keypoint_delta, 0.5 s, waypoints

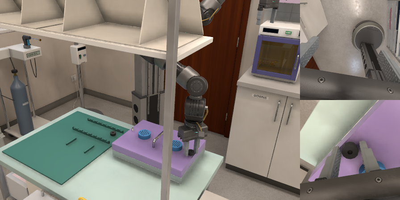R 177 675 923, 0 100 0, -92 0 -40, 36. L 631 249 1521, 0 100 0, -83 0 -56, 110. Base. Camera 760, 1 43 90, 100 -1 0

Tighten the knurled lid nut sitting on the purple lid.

R500500501452500533547500466 L500500500 B500500500
